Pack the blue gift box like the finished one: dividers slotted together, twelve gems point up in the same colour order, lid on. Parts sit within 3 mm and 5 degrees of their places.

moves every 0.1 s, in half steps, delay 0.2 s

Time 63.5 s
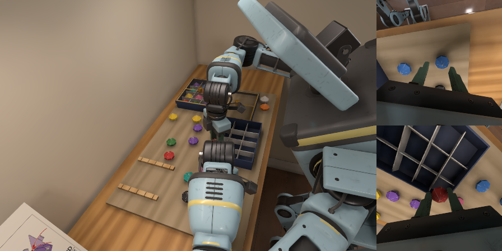C540 R518653409499600500539501408038e552596478 L513655347500600501430500429049e509613271

hold
L500500500
hold
hold
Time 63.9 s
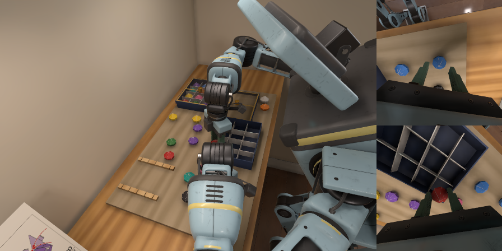C540 R518653408500600500539500408038e551596478 L512655346500600500429500429049e509613270

R500510498 L500506500
R502520498 L498512500
R502528498 L498520500
R500532500 L498528502
R500526500 L498530502
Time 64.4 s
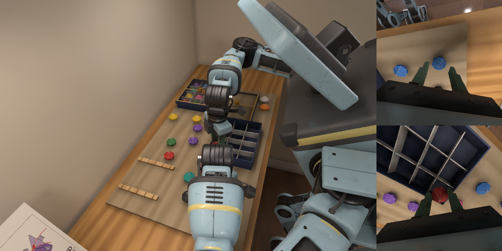C540 R519656408500600500539500408038e551598478 L512657346500600500429500429049e509613270

R500514500 L498526502
R500506500 L500518500
L500510500
hold
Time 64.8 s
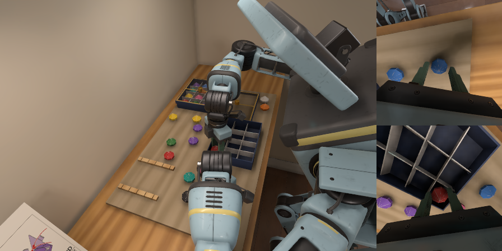C540 R519661408500600500539500408038e551601478 L511663346500600500429500429049e509616270

hold
hold
R500500500500500500504 L500500500500500500487
hold
hold
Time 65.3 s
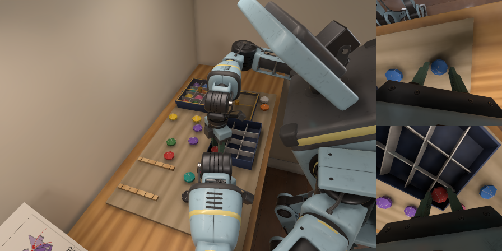C540 R519661408500600500539500408038e551601478 L511664346500600500429500429049e510616270

hold
R500492500 L500492502e498488502
R500476500 L502474506500498500500
R498470504 L509454520500496500500
